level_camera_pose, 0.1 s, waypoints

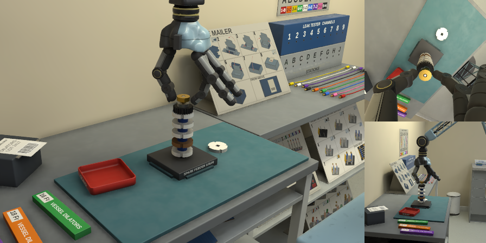R 9 308 921, -1 100 0, 96 1 -30, 36, tips 0 -30 176, 30 124 157, 0 29 178, -30 122 160. Camera 505, 1 38 92, 100 -2 0
R502577480499600500596501470036t500500500i500500500m500500500r500500500

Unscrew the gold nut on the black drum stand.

R502577480499600500596501471013t500508500m500494500r500503497
